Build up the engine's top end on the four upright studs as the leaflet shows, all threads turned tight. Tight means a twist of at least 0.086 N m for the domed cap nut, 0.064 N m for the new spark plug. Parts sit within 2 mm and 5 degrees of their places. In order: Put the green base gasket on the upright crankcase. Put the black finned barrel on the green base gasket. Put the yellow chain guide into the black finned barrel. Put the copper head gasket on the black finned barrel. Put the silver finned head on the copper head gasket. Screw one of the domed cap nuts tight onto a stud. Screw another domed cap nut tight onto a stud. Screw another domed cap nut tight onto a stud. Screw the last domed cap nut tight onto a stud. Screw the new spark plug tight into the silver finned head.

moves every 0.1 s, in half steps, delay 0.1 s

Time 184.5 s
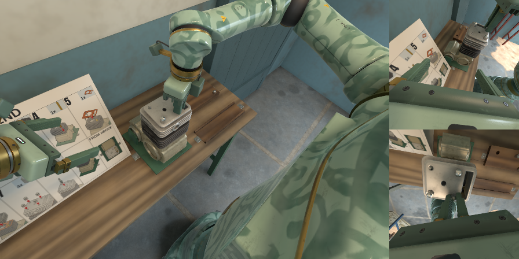C556 R508615342499600500551501586012e570558381 L452612312546559566583499444110e448596209

R502500499499620498500
R502500499500620500500
R502500499500618500500
R502500499499618498500
R502500499499620498500
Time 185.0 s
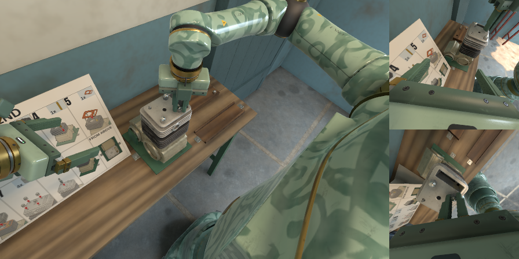C556 R508615342499600500600501495012e570565381 L452612313546559566583499444110e448596209

R502500499500620500500
R502500499500610500500
R502500499498572501500e500530496
R502500499498528501500
hold
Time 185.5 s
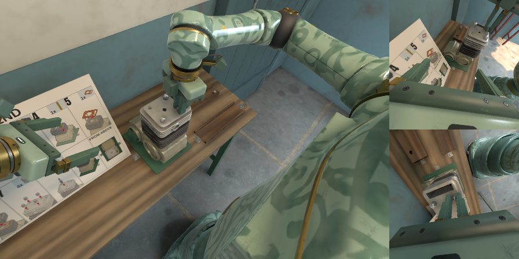C556 R508615342500600500554500416012e569573379 L452612312546559566583499444110e448596209

R502500499500500500500
hold
R502500499500492500511
R502502499500452500500
R500502500500408500500
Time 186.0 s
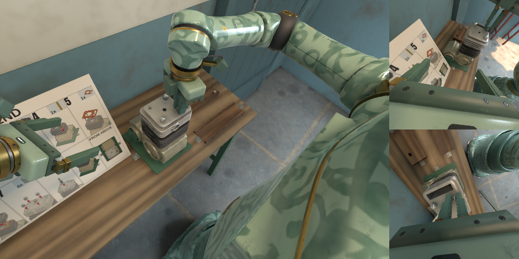C556 R508615341499600499554500416021e570573379 L452612313546559566583499444110e448596209

R500498500500384500500
R500498500500380500500
R502498499501380502500
R502498499501380502500
R502498499500380500500
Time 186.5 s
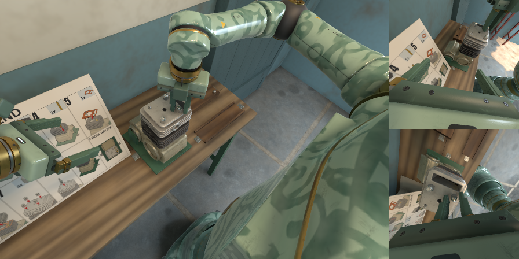C556 R508615342500600500600500497023e570565381 L452612313546559566583499444110e448596209

R500500500500380500500
R500500500500380500500
R500498500501380502500
R502498499499382503500
R502498499500380500500
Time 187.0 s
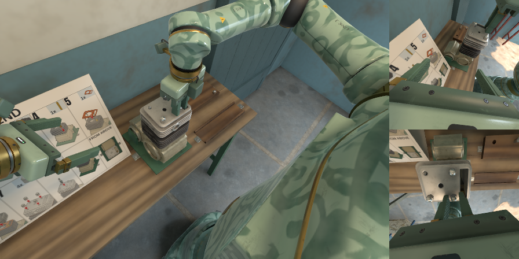C556 R508615342500600500549500587023e570557381 L452612313546559566583499444110e448596209

R500498500500380500500
R500498500500382500500
R502500499500382500500
R502500499501380502500
R500498500499380503500e501484497
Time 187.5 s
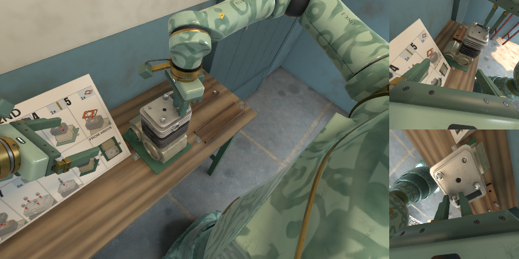C556 R508615341500600500446500584023e569550380 L452612313546559566583499444110e448596209

R500498500500380500500
R500498500500380500500
R502498499500380500500
R502498499500380500500
R502500499501380502500
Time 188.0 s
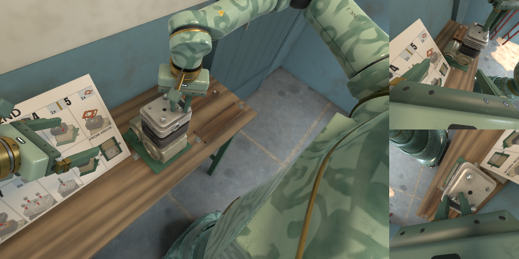C556 R508615341500600500400500490023e569545379 L452612313546559566583499444110e448596209

R500500500501380502500
R500498500500390500500
R502498499500430500500
R502498499500472500500
hold
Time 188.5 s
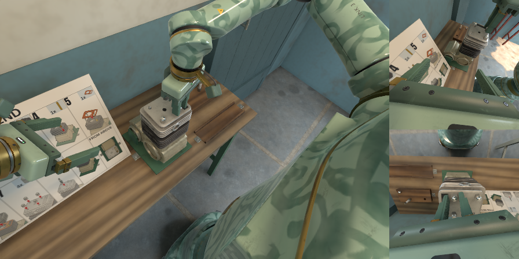C556 R508615341499600500450499413023e569541378 L452612313546559566583499444110e448596209

R500500500
R500500500500508500484
R500500500500548500500
R502498499500594500500
R502500499500616500500
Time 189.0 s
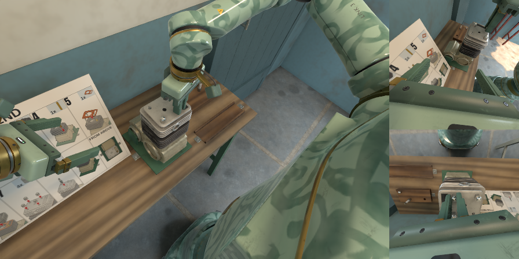C556 R508615341500600500441499419012e569541378 L452612312546559566583499444110e448596209

R502500499499620498500
R503500501499620498500e505526509
R503500501500620500500
R503500501500620500500
R502500499500620500500
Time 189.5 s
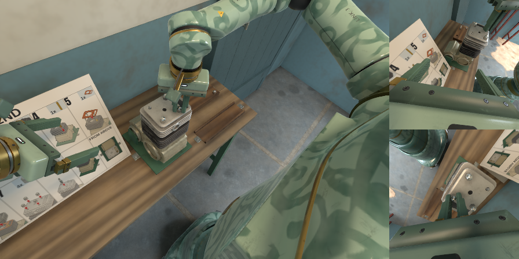C556 R508615341500600500401500513012e569547379 L452612312546559566583499444110e448595209

R502500499500620500500
R503500501499620498500
R503500501499620498500
R503500501500620500500
R502500499500620500500
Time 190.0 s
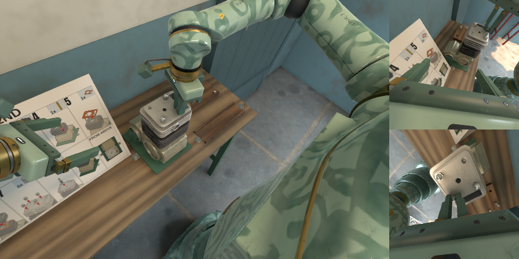C556 R508615341500600500466500594012e570552380 L452612312546559566583499444110e448596209

R502500499500620500500
R502500499499618498500
R502500499499620498500
R502500499500620500500
R502500499500618500500
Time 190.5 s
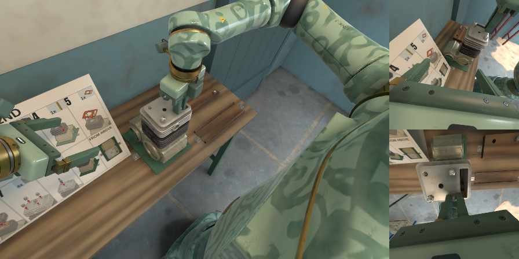C556 R508615342500600500568500573012e570558381 L452612313546559566583499444110e448596209

R502500499500620500500
R502500499498620501500
R502500499498620501500
R502500499499618498500
R502500499499620498500e497540495
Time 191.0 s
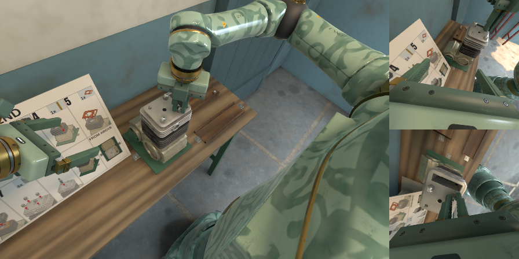C556 R508615342499600500596501474012e570566381 L452612313546559566583499444110e448596209

R502500499500612500500
R502500499498572501500
hold
R502500499500504500500
hold
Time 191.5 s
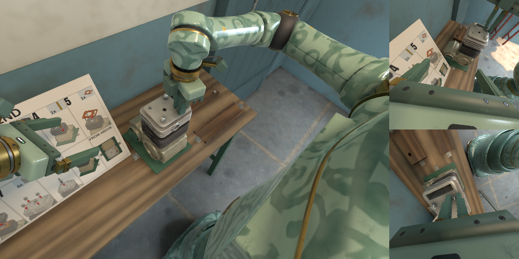C556 R508615342499600499552500415012e570573380 L452612313546559566583499444110e448596209

hold
R502500499500452500511
R502500499500402500500
R500498500500380500500
R500498500500380500500
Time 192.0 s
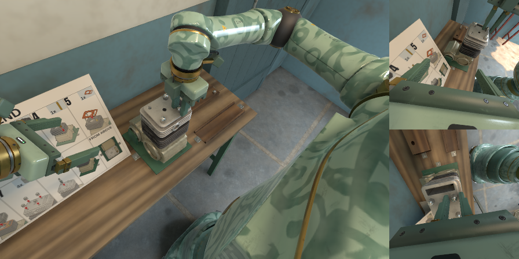C556 R508615341500600499577500437023e570570380 L452612313546559566583499444110e448596209

R500498500501382502500
R500498500501382502500
R502498499500380500500
R502498499500380500500
R500498500500380500500
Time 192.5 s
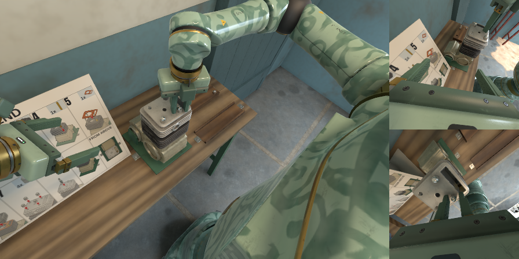C556 R508615342500600500592500539023e570561381 L452612313546559566583499444110e448596209

R500498500500380500500
R502498499498380501500
R502500499498382501500
R502500499501380502500
R500498500501380502500
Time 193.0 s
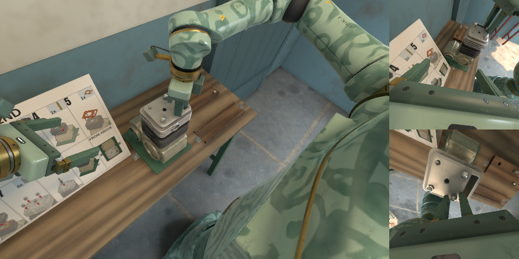C556 R508615341500600499508501600023e570554380 L452612313546559566583499444110e448596209

R500498500500380500500
R500498500500380500500
R502498499501380502500
R502500499500380500500
R502500499500380500500e502490499
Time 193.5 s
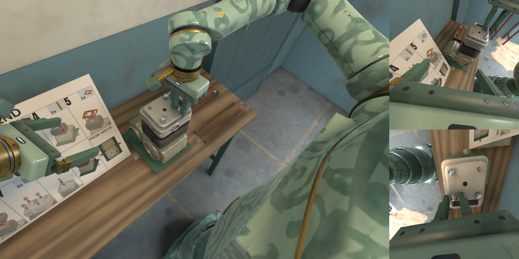C556 R508615341499600500415500553023e569547379 L452612313546559566583499444110e448596209

R500498500498380501500
R500498500500382500500
R500498500501380502500
R502500499500380500500
R502500499500388500500
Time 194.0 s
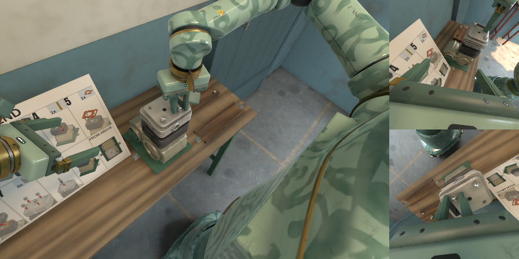C556 R508615341499600500414499449023e569543378 L452612313546559566583499444110e448595209

R502498499500428500500
R500498500
hold
hold
R502500499500548500484
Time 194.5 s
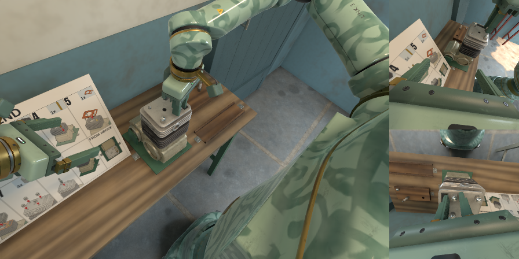C556 R508615342500600499452499412023e569541378 L452612313546559566583499444110e448595209

R502500499500596500500
R500498500500618500500
R501498502500620500500
R501498502500622500500
R501498502499620498500
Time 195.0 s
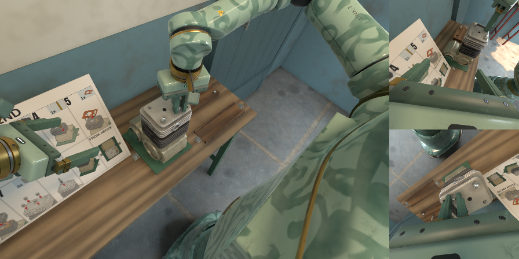C556 R508615341499600500404499471012e569544379 L452612312546559566583499444110e448595209

R503500501499620498500
R503500501500618500500
R503500501500620500500
R503500501499620498500
R503500501499620498500
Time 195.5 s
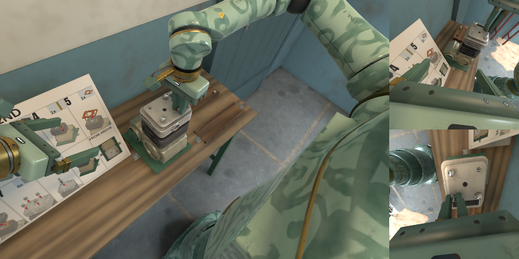C556 R508615341499600499429500571012e569549380 L452612312546559566583499444110e448595209

R503500501499620498500
R503500501499620498500
R503500501499620498500
R504500500499620498500e498532501
R503500498499620498500
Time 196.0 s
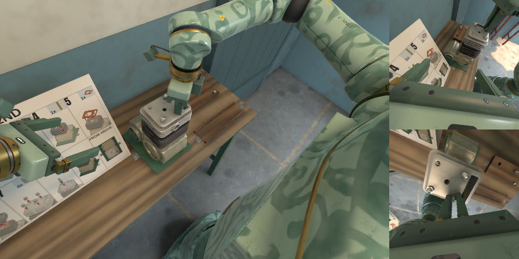C556 R508615342499600499531501595012e570555381 L452612312546559566583499444110e448595209

R503500498499620498500
R503500498499620498500
R502500499499620498500
R502500499499618498500
R502500499499620498500
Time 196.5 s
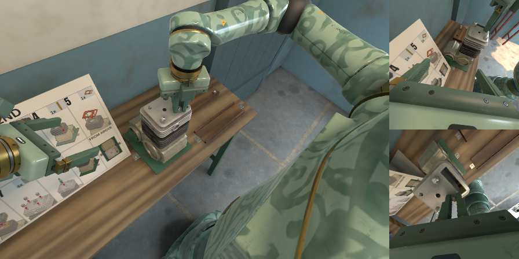C556 R508615342499600500599501517012e570563381 L452612313546559566583499444110e448596209

R502500499500618500500
R502500499500618500500
R502500499500612500500
R502500499500572500500
hold
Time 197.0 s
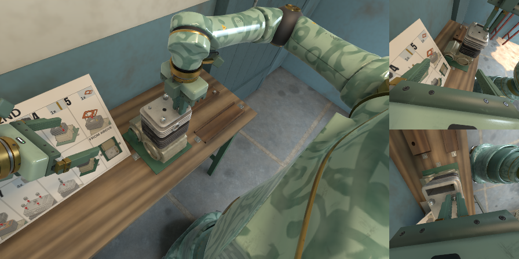C556 R508615342499600500562500422012e570571380 L452612313546559566583499444110e448596209

hold
R502500499498500501500
hold
hold
R502500499500452500511
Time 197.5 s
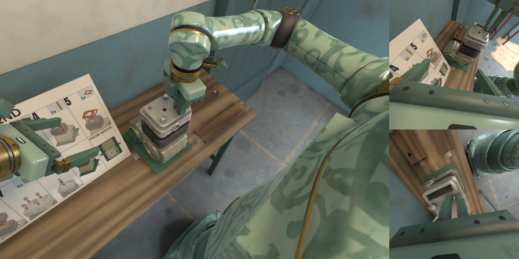C556 R508615342499600499552500415012e570572380 L452612313546559566583499444110e448596209

R502500499500402500500
R500498500500380500500e499472503
R500498500500380500500
R499498498501380502500
R500498500501380502500
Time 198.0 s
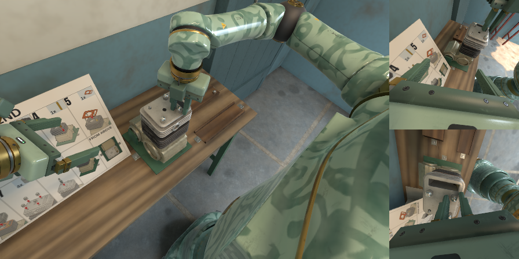C556 R508616342500600499597500475023e570566380 L452612313546559566583499444110e448596209

R502498499500380500500
R502498499500382500500
R500498500501382502500
R500498500501380502500
R502498499500380500500
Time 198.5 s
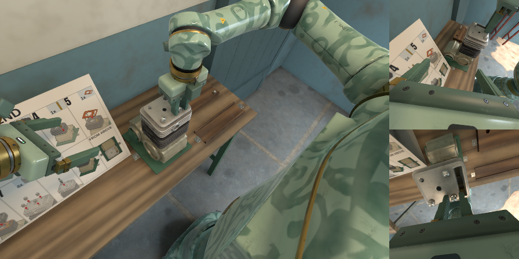C556 R508615342500600500567500574023e570558381 L452612313546559566583499444110e448596209

R502498499500380500500
R500500500500380500500
R500500500500380500500
R502498499498382501500
R502498499498382501500
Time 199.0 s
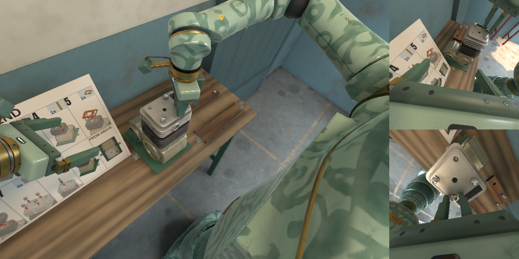C556 R508615342500600500464500593023e569551380 L452612313546559566583499444110e448596209

R500498500501380502500
R500498500501380502500
R502498499500380500500
R502500499500380500500
R500498500501380502500
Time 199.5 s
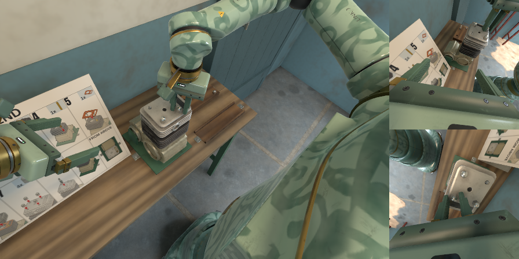C556 R508615341500600500401500512023e569545379 L452612312546559566583499444110e448596209

R502500499500382500500
R500498500500380500500
R500500500500388500500
R500498500500428500500
hold
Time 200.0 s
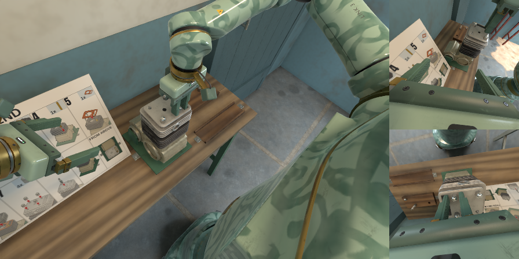C556 R508615341500600499442499419023e569541377 L452612313546559566583499444110e448596209

R502500499500496500500
R502500499
R502498499500508500484
R500498500500544500500e503514505
R500498500500584500500
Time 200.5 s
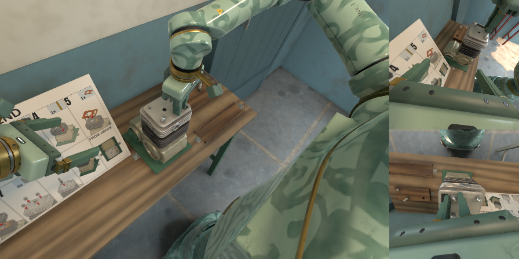C556 R508615341500600499451499413012e568541377 L452612313546559566583499444110e448596209

R500498500500606500500
R501498502500610500500
R501498502500608500500
R501498502500608500500
R501498502500608500500
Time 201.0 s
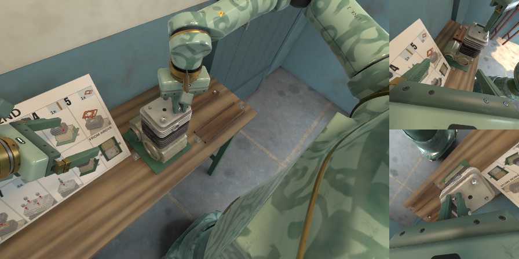C556 R508615341500600499401500483012e569545379 L452612312546559566583499444110e448595209

R503498501500610500500
R503498501500612500500
R503498501499610498500
R503498501499610498500
R503498501499606498500
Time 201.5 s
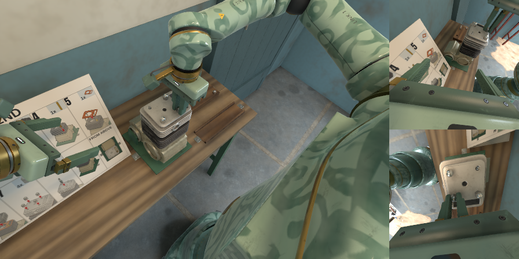C556 R508615341499600499432500574012e569550380 L452612312546559566583499444110e448595209

R503498501500590500500
R503498501500572500500
R503498501500564500500
R504498500499562498500
R504498500499562498500
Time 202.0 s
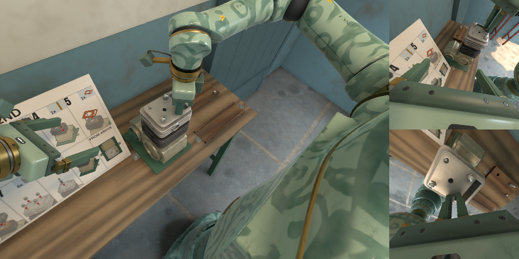C556 R508615341499600499504501600012e570554380 L452612312546559566583499444110e448595209

R504498500499562498500
R503498498500562500500
R503498498500562500500
R503498498499560498500
R503498498499562498500
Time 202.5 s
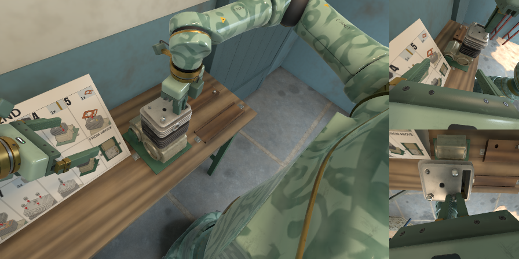C556 R508615342499600500557501582012e570557381 L452612313546559566583499444110e448595209

R503498498499562498500
R503498498499560498500
R503498498499560498500
R502498499500562500500
R502498499500562500500
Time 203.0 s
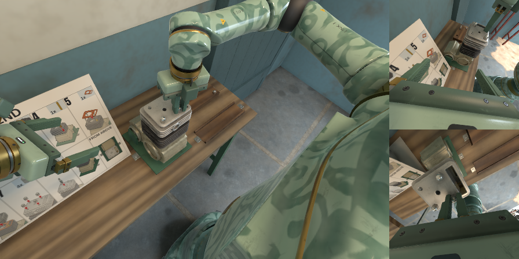C556 R508615342499600499592501540012e570561381 L452612313546559566583499444110e448595209

R502498499500482500500
hold
hold
hold
hold
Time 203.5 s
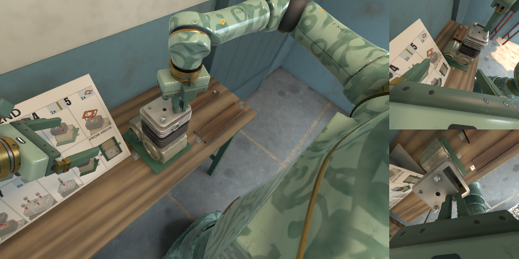C556 R508615342499600499593501536012e570561381 L452612313546559566583499444110e448595209

R502498499500500500510
R502498499500500500503
R502498499500498500505
hold
R500500500500500500500
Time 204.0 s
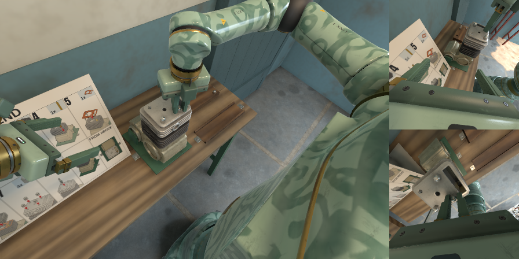C556 R508615342499600499593501537025e570561381 L452612313546559566583499444110e448595209

hold
R503496501
R505486504
R510476513500498500500
R521470532500492500500
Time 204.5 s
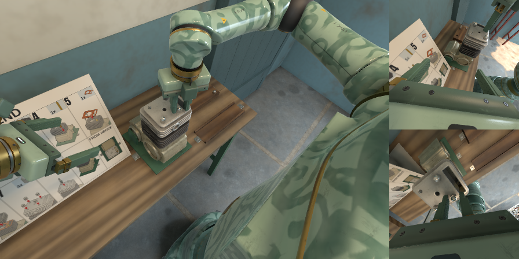C556 R509614342500600499593501537025e570560381 L452612313546559566583499444110e448595209

R535474551500482500509
R549490573500466500500
R556506585500450500500
R557520592500438500500
R554530591502430499500
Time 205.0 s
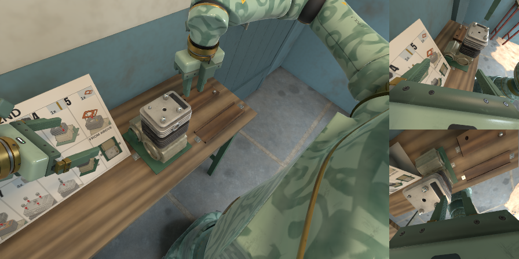C556 R518611357499600499582501558034e586556386 L452612313546559566583499444110e448595209

R553540592502424499500
R550548591502424499500
R549556590500424500500
R545564587500426500500
R543568584503426501500
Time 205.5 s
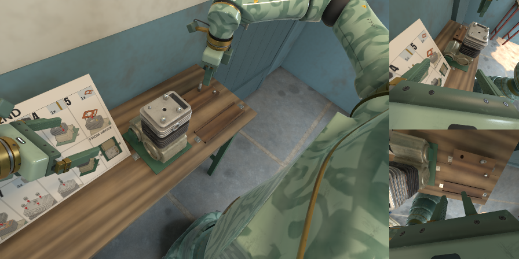C556 R532622381500600499529501596034e603557388 L452612312546559566583499444110e448595209

R541572580503426501500
R541576576500428500500
R537580573500430500500
R533580567501432502500
R529574557503438501500
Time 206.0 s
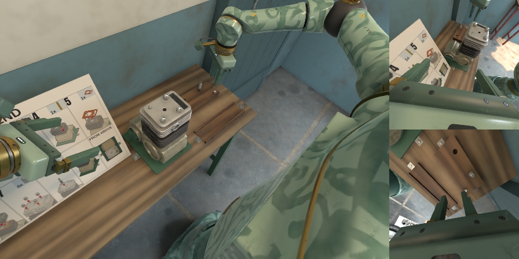C556 R542642403500600499464501593034e609563387 L452612313546559566583499444110e448595209

R524560544503450501500
R516540530501466502500
R509522515500480500500
R503508505
hold
